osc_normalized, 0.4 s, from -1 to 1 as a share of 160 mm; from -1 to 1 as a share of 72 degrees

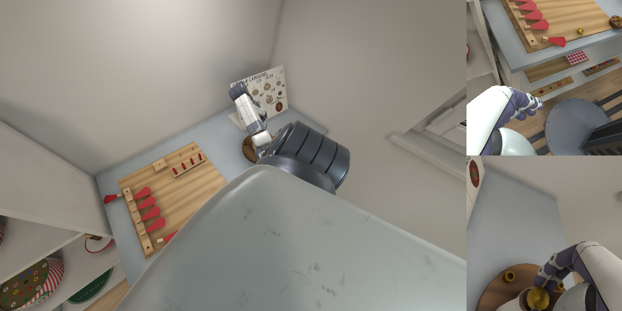R 324 -678 930, 0 0 -100, -74 -67 1, 25, tips 14 28 124, 24 67 126, 6 67 125, -9 42 56, -22 41 52. L 151 333 1006, -57 -36 -74, -79 49 37, 96, tips 15 12 123, 21 -106 124, 4 -106 125, -13 -107 122, -28 -104 102. Base. Head -58 55. Camera 88 -61 1522, 30 -49 -82, -85 -53 0

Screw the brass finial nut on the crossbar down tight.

[0.000, 0.000, 0.000, 0.000, 0.000, 0.010, 0.37, -0.001, -0.008, 0.000, 0.000, 0.009, 0.000, 0.000, 0.000, 0.000, -0.002, -0.006, 0.024, 0.005, -0.003, 0.021, 0.000, 0.000, 0.000, 0.000, 0.000, 0.000, -1.00, 0.000, 0.000, 0.000, 0.000, 0.000, 0.000, 0.000, 0.000, 0.000, 0.000, 0.000, 0.000, 0.000, 0.000, 0.000, 0.000, 0.000, 0.000, 0.000, 0.000]
